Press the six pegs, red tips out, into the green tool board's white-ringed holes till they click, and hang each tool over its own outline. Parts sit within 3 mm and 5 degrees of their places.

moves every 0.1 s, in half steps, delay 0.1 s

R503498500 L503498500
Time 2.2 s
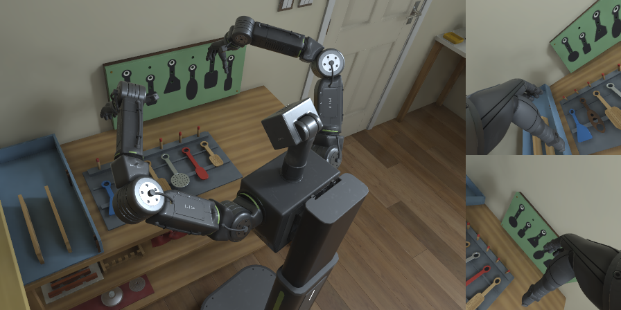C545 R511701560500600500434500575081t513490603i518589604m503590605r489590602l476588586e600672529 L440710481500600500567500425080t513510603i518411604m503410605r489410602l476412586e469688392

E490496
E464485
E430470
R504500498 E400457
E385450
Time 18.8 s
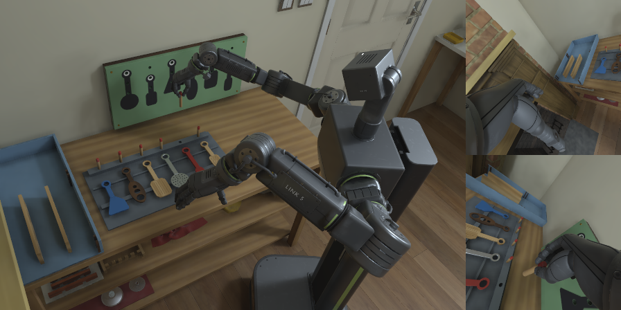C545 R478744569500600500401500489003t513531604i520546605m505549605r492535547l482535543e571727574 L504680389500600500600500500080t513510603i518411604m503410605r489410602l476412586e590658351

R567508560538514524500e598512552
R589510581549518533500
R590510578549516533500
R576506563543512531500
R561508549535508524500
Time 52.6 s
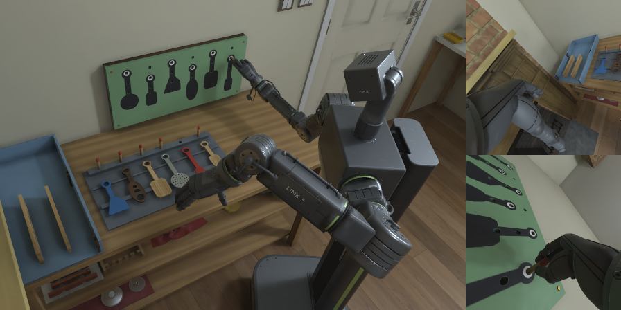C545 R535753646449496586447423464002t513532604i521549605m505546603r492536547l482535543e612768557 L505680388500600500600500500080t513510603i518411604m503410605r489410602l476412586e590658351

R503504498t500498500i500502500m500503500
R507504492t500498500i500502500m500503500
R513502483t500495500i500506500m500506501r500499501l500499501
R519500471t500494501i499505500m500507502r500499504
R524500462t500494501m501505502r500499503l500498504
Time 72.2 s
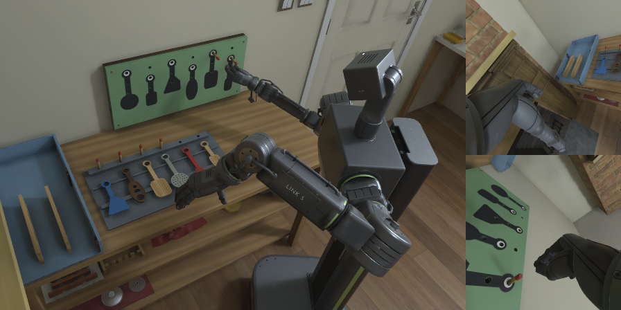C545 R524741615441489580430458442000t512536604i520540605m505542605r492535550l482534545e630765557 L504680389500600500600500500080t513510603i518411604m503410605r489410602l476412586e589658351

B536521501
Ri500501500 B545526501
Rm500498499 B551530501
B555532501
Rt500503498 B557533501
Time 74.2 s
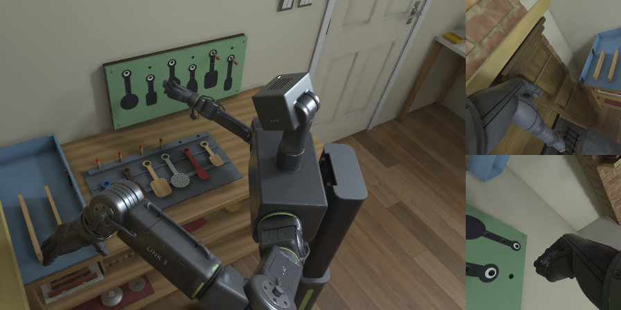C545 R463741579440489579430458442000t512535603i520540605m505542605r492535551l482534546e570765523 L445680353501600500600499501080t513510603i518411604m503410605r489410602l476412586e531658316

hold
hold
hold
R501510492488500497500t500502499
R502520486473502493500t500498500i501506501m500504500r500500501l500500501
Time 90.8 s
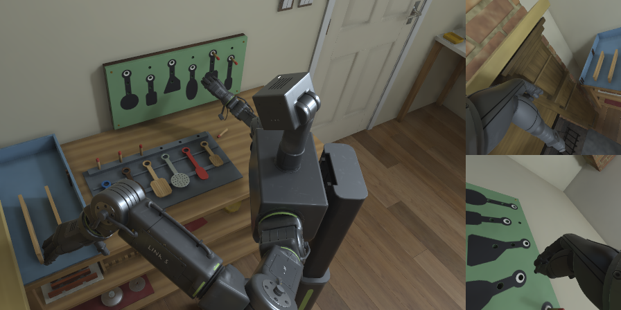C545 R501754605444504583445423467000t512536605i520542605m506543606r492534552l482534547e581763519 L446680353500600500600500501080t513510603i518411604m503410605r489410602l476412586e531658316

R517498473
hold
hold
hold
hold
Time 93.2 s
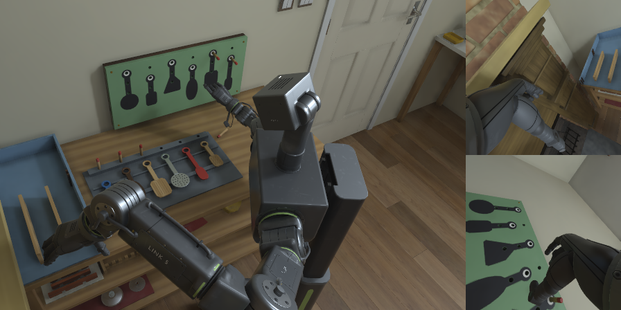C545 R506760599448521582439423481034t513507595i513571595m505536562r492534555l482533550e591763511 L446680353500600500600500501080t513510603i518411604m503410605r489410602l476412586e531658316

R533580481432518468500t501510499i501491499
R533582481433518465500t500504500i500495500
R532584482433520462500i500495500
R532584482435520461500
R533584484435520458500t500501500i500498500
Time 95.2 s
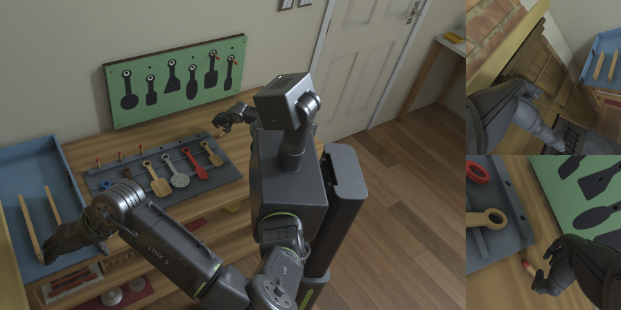C545 R523807589512598517419500558012t514522590i514557591m505536562r492534555l482533550e596746527 L446680353500600500600500501080t513510603i518411604m503410605r489410602l476412586e531658316

R502542499
R502538499
R502532499
R502522499
hold
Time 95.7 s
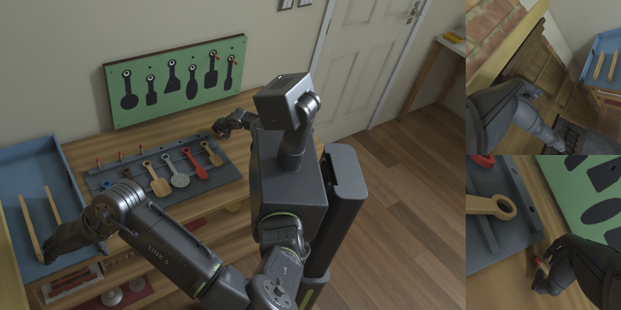C545 R523816589512598517419500559012t514522590i514557591m505536562r492534555l482533550e594750526 L446680353500600500600500501080t513510603i518411604m503410605r489410602l476412586e531658316

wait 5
R502500499
R502502499
Rt500505500i500496500
hold
Ri500496500
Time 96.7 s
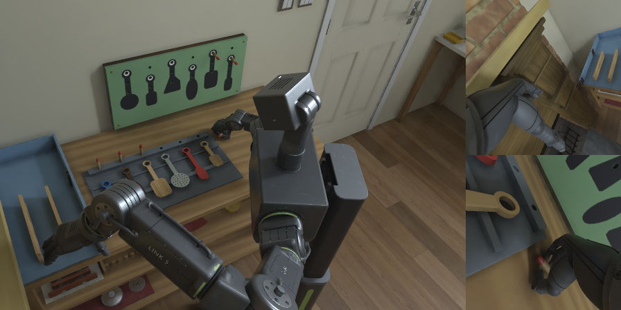C545 R523817589512598517419500559011t514522590i514556591m505536562r492534555l482533550e593751525 L446680353500600500600500501080t513510603i518411604m503410605r489410602l476412586e531658316

Ri500496500
Rt500501500i500496500
Rt500501500i500496500
Rt500502500i500496500
Rt500503500
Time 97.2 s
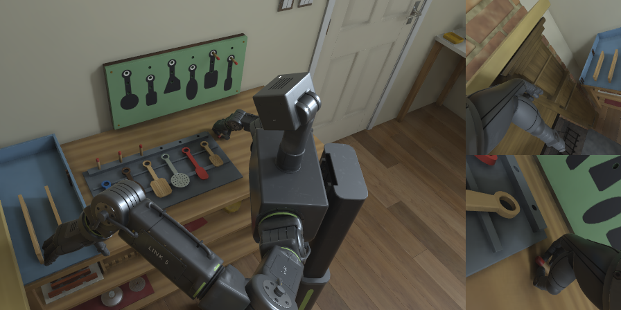C545 R523817589512598517419500559004t514527590i515550591m506536562r492534555l482533550e593751525 L446680353500600500600500501080t513510603i518411604m503410605r489410602l476412586e531658316

Rt500500499i500499499
R503502500t501503498i501497498m500500498r500500498l500501498
Rm500500497l501500498
Rt501504499i501496499r500500497l501500498
R500498500m500500497l500500498
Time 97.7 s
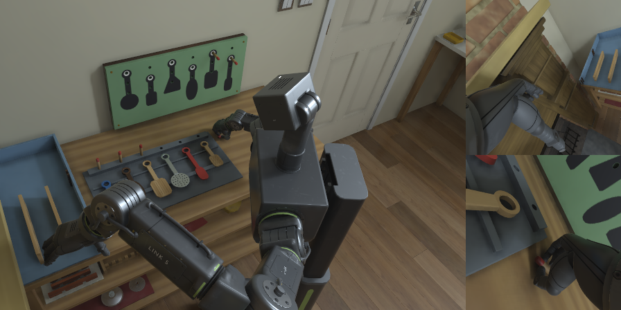C545 R523817589512598517419500559002t515528590i516549591m506536560r492534554l482533548e593751525 L446680353500600500600500501080t513510603i518411604m503410605r489410602l476412586e531658316

R500500500m500500497r500500498l500500498
Ri500496499r500500498l500500498
Rt500504498m500500497r500500498l500501498
R502500499
hold
Rm500501499r500501499l500501499
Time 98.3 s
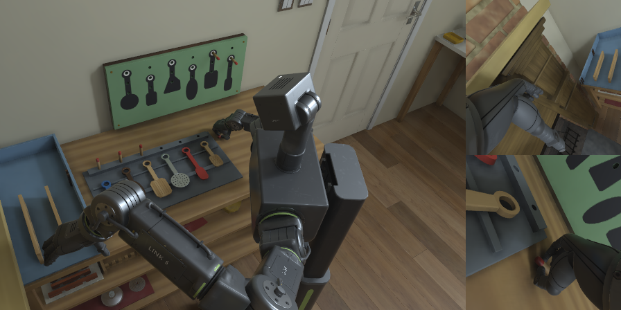C545 R523817589512598517419500559002t514528590i515548591m506536555r492534550l482534545e593751526 L446680353500600500600500501080t513510603i518411604m503410605r489410602l476412586e531658316

hold
hold
R502470499
R502438499500502503500r499501499
R503394498501510514500
R505366496501518529500
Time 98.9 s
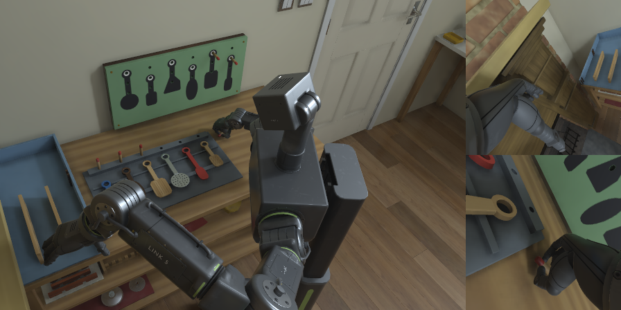C545 R523813589512598517420499559002t514528590i515548592m506537554r492535549l482535544e594749526 L446680353500600500600500501080t513510603i518411604m503410605r489410602l476412586e531658316

R508362494501528546500
R511378492497536561500
R513408491493540569500
R512434489489540574500
R510456490484536573500
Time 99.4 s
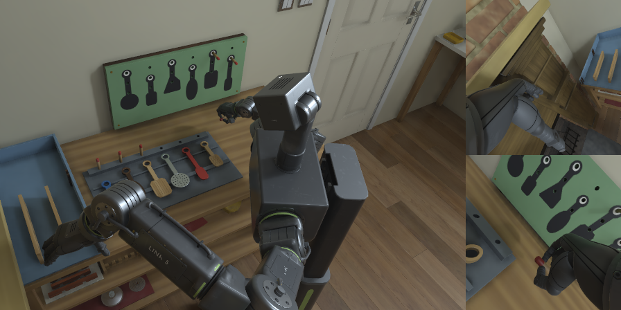C545 R523789588484597516436477574002t514528590i515548592m506537554r491535548l482535544e603750516 L446680353500600500600500501080t513510603i518411604m503410605r489410602l476412586e531658316

R509472491479532574500
R510482493475526572500
R510490493471522570500
R510496493468514568500
R509502491465510565500
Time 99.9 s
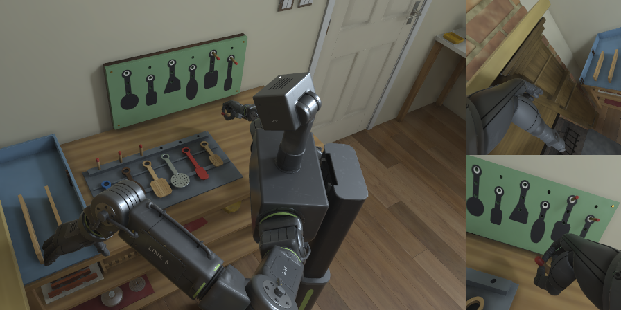C545 R523782586440580511470466589002t514528590i515548592m506537554r491535548l482535544e603757502 L446680353500600500600500501080t513510603i518411604m503410605r489410602l476412586e531658316

R509508496463504561500e504498492
R509514496459500556500e478528484
R508522497458494555500e452548481
R504534495457488550500e439556487
R501556494461482545500e431550500
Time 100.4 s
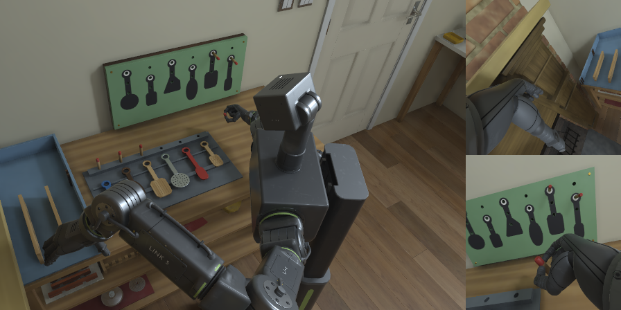C545 R524783584413549495484482597002t514528590i515548592m506537554r491535548l482535544e602760499 L446680353500600500600500501080t513510603i518411604m503410605r489410602l476412586e531658316

R501576494464480539500
R499578496474484526500
R500570497484488516500
R502548499
R502528499t501503499i501495497
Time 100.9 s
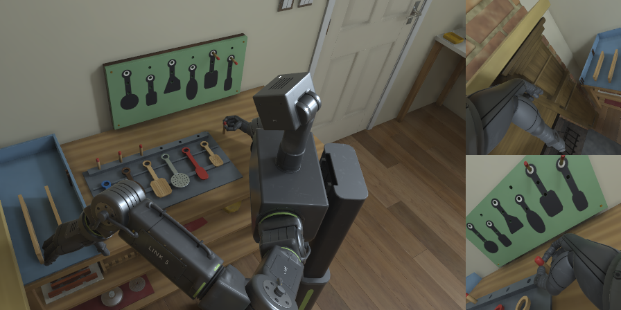C545 R524796583405522476476499597002t514528590i515548592m506537554r491535548l482535544e589768501 L446680353500600500600500501080t513510603i518411604m503410605r489410602l476412586e531658316

R502514499
hold
hold
hold
hold
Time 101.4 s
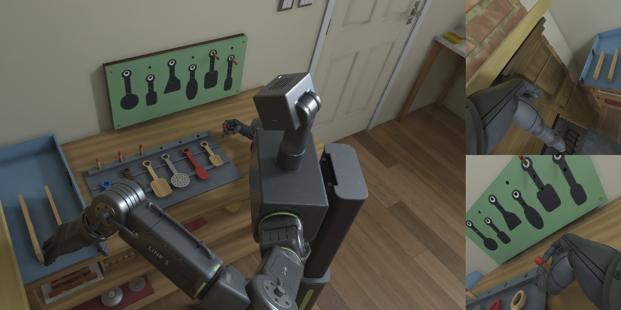C545 R524800582405521475474500597002t515528590i515548591m506537554r491535548l482535544e586769503 L446680353500600500600500501080t513510603i518411604m503410605r489410602l476412586e531658316

R500510500497500500500t500506498i501494497
R500518500m500500499r500501499l500500499
R500522500t500507498i501493497
R503520500
Rm500501499r500500499
Rt501505498i501495497
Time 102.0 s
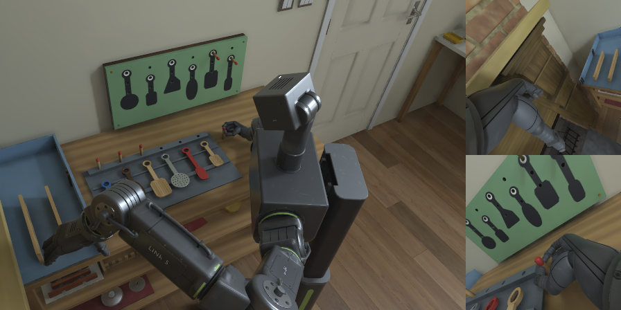C545 R524803582406521475474501597002t514528591i515548592m506537553r491536548l482535543e585770503 L446680353500600500600500501080t513510603i518411604m503410605r489410602l476412586e531658316

Rt500502499i500498499m500500501
Rt500499500i500501500m500499501r500500501
R500500500t500499500i500501500
Rt500498500i500502500
Rt500497500i500502500
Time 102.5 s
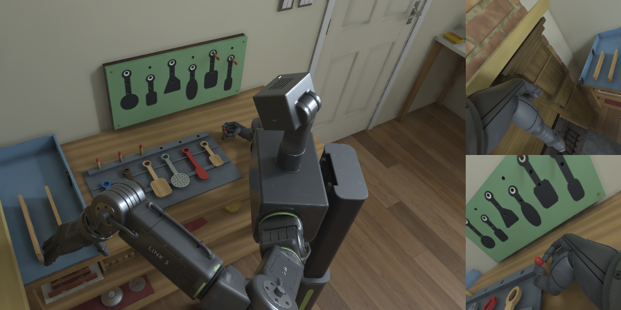C545 R524803582406521475474501597004t514527591i515549592m506537554r491536548l482535543e584770503 L446680353500600500600500501080t513510603i518411604m503410605r489410602l476412586e531658316

Rt500494500i499507500m500500501r500500501l500500501
Rt500492500i499510500m500499504
Rt500495500m500500505r500498503l501498504
Rm500500505r500499503l500499503
R502496499m500500505l501499505
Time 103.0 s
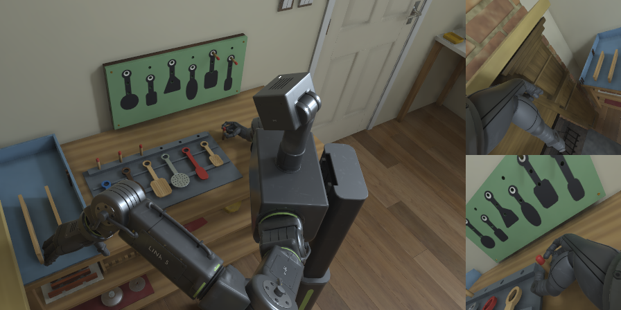C545 R524803582406521475474501597016t514519591i514559592m506537558r491535550l482534545e584770504 L446680353500600500600500501080t513510603i518411604m503410605r489410602l476412586e531658316

R502480499r500500502
R502462499l501499502
R502446499r500500502l500500501
R502438499498500501500l500500501
R503438500r500500502
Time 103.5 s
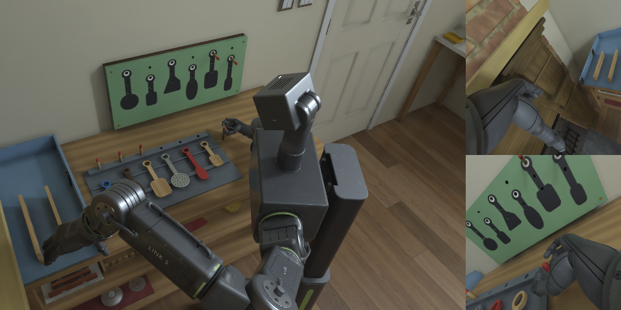C545 R524797582406521475474501597017t514519591i514560592m506536562r491535553l482533549e587769502 L446680353500600500600500501080t513510603i518411604m503410605r489410602l476412586e531658316

R502442499
R500460500
Rr500499501
hold
hold
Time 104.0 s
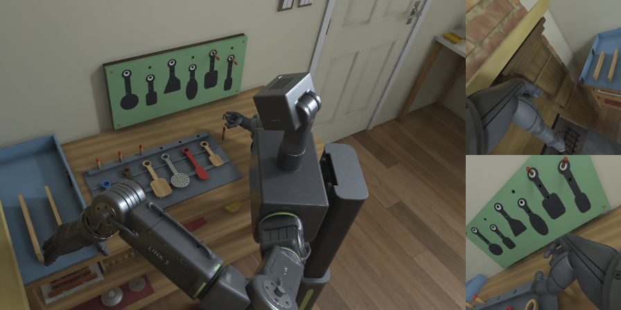C545 R524789582406521475474502597017t514519591i514560592m506536562r492534555l482533550e592766502 L446680353500600500600500501080t513510603i518411604m503410605r489410602l476412586e531658316

hold
Rt500500501i500501501m500500501
Rt500495507i500507508m499501510
Rt500485513i501518513m498509527
Rt501475512i502522511m499533540
Rt499477506i506520504m500550532
Rm501541515
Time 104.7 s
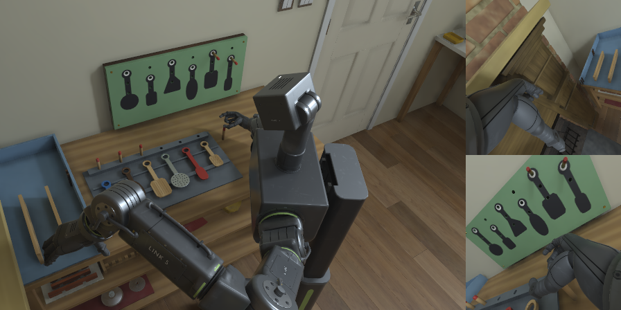C545 R524789582405520475474502597044t514505604i515578605m504545590r492534556l482533550e592766502 L446680353500600500600500501080t513510603i518411604m503410605r489410602l476412586e531658316

Rt498493498i504505499m502526502
Rt499497499
hold
Rm500501500
R503498500503502498500t500510501i500495501m500494500
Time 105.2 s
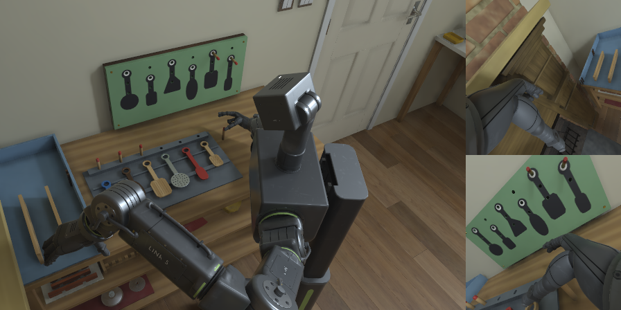C545 R524789582405520475474502597081t513489603i520589604m506590605r492534556l482533550e592766502 L446680353500600500600500501080t513510603i518411604m503410605r489410602l476412586e531658316

R504496499509508491500t500512501i500489501m500488500
R505496496516512481500t500512501i500487501m500488500
R504496495523516471500t500512500i500489500m500488500
R504494495529518462500t500512500i500489500m500488500e550470484
R505492496533514454500t500513500i500489500m500488500
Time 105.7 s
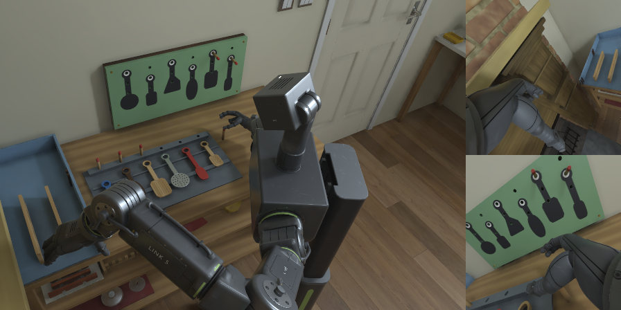C545 R524789582407533484481495598056t513505605i520574606m505575605r492534556l482533550e595765499 L446680353500600500600500501080t513510603i518411604m503410605r489410602l476412586e531658316

R505492496535510450500t500512500i500489500m500488500
R504492495535502445500t500510500i500488500m500489500e566426534
R500492493533496444500t500503499i500498499m500498499e540452525
R498492494531488441500t500499500i500497500m500498500e513480515
R499494498529484437500t500499500e498496514
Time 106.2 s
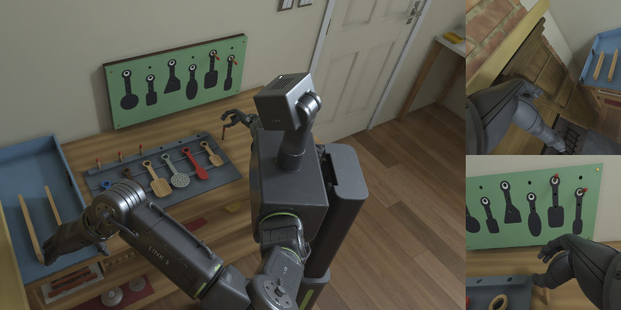C545 R525789582426567499479479596029t513519604i520560605m505561605r492534556l482533550e607754502 L446680353500600500600500501080t513510603i518411604m503410605r489410602l476412586e531658316

R501496502525480435500t500504500i499495500m500496500r500500499
R502498503521474433500t500501500i500497500m500498500r500501500
R501500502518468433500t500502500r500501500e492480550
R500502500514462433500t500506499i500497499m500497499r500500499l500500499e480488551
R498504501509458434500t500501500i500499500m500499500r500499500l501500500e471494553
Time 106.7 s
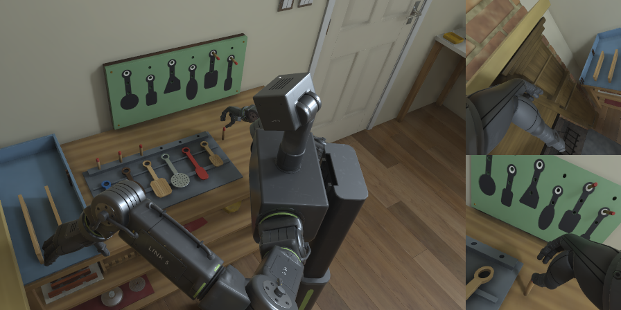C545 R526789582464593503453479586025t513520604i520557606m505558605r492534555l482533550e607751508 L446680353500600500600500501080t513510603i518411604m503410605r489410602l476412586e531658316

R498506501504460440500i500501500e471490555
R498508501500466453500r500500501l500500501e473490549
R500508500498476467500t500499500e478500531
Re482510513
R502502499
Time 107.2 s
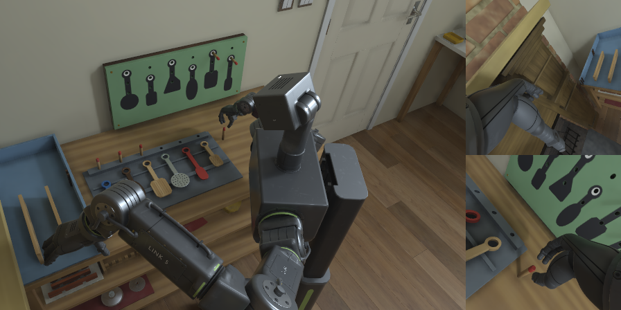C545 R527791582498600500429499571023t512521604i520557605m505557605r492534556l482533550e602750517 L446680353500600500600500501080t513510603i518411604m503410605r489410602l476412586e531658316

hold
hold
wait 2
R498518501500498500500
R496534501
R496546501
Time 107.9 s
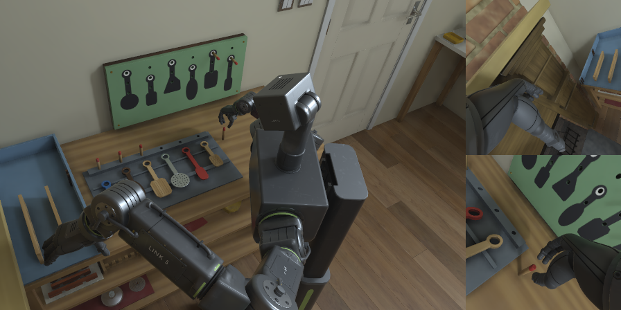C545 R527792582500600500428500570023t512521604i520557605m505557605r492534556l482533550e600751518 L446680353500600500600500501080t513510603i518411604m503410605r489410602l476412586e531658316

R498546501t500502500i500497500m500497500
R500534500t500504500i500495500m500495500
Rt500504500i500495500m500495500
Rt500504500i500495500m500495500
Rt500503500i500495500m500495500
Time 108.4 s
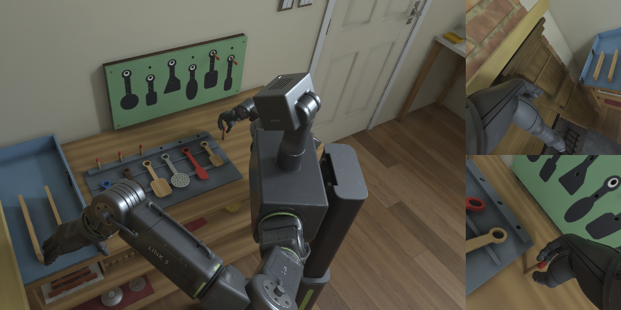C545 R526800582500600500428500569016t513524604i520553605m505553605r492534556l482533550e598754517 L446680353500600500600500501080t513510603i518411604m503410605r489410602l476412586e531658316

Rt500503500i500494500m500495500
Rt500504500i500494500m500495500
Rt500504500i500494500m500494500
Rt500501499i499498499m500499499
R503486500t500506498i499498498m499497498r500500499l500500499
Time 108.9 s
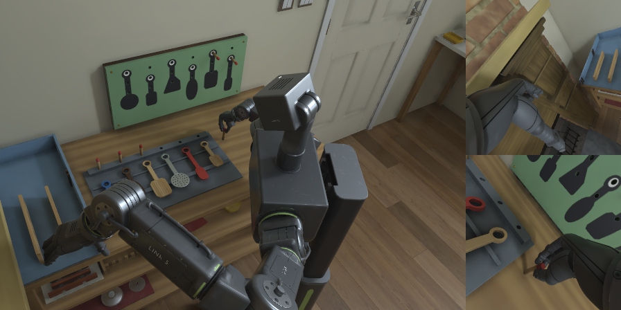C545 R526800582500600500428500569007t513527605i520546606m506547606r492534556l482533550e598754517 L446680353500600500600500501080t513510603i518411604m503410605r489410602l476412586e531658316

R503464500t501511496i499497498m499496497r500500497l501500498
R498428504508500504500t501512496i499496498
R489392508518500512500i499495498m500494497l501500498
R480378517534500520500t501510497r500500498l501500498
R470386527549500531500r500500498
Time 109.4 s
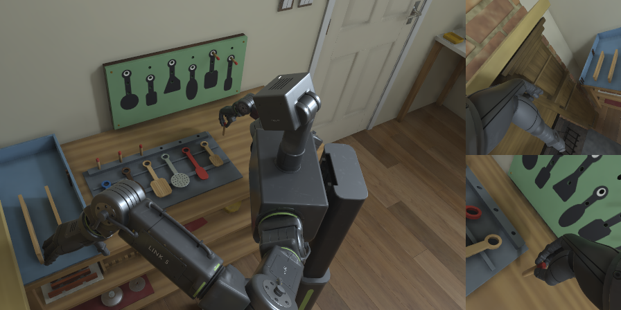C545 R526790583498600504428496569004t513529603i520545605m505547605r492534553l482533548e600752518 L446680353500600500600500501080t513510603i518411604m503410605r489410602l476412586e531658316

R462408532561500537500r500500498l500500498
R458428538568500542500
R456444539570500543500r500500498l500500498
R456454539570500543500
R456458539572500542500
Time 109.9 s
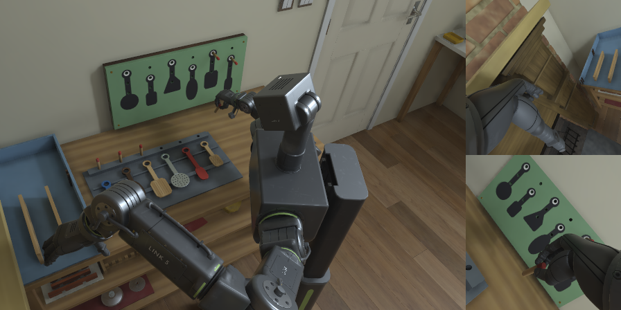C545 R517771591475587542434453559004t513529604i520545605m505547605r492533551l482533546e598759510 L446680353500600500600500501080t513510603i518411604m503410605r489410602l476412586e531658316

R455460540572500542500t500510497r500501498l500501498
R455460540572500542500
R453460541572500545500
R453462541570500543500
R455464540568500542500r500501499l500501499
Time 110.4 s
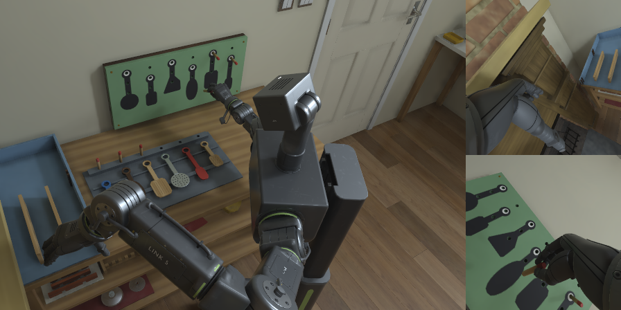C545 R507761601454546576454414524004t513529604i520545605m505547605r492534548l482534543e585769506 L446680353500600500600500501080t513510603i518411604m503410605r489410602l476412586e531658316

R459470539557502535500
R467478536544500527500
R477484529529500516500
R485490521r499501500
R494494512
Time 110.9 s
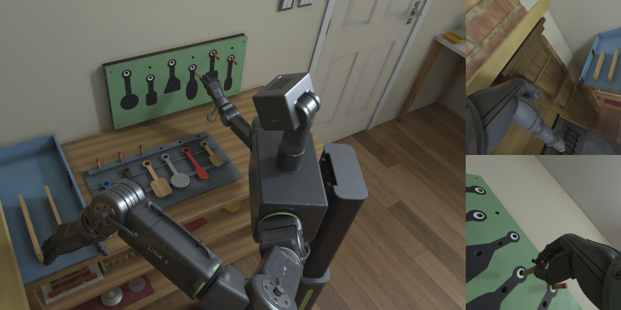C545 R498754609448503586476404489004t513529604i520545605m505547605r492535547l482535542e570770515 L445680353500600500600500501080t513510603i518411604m503410605r489410602l476412586e531658316

R497496507501500502500
hold
hold
hold
hold
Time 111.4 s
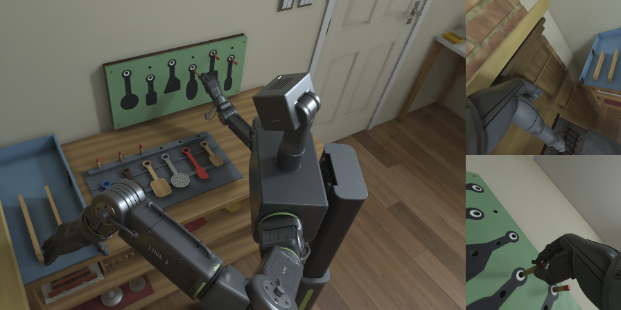C545 R497754611448500586478403487004t513529604i520545605m505547605r491536547l482535542e568769517 L446680353500600500600500501080t513510603i518411604m503410605r489410602l476412586e531658316

R493500507501504502500
R485502513504508502500
R483500517
R487498517
R495494514
R498492511
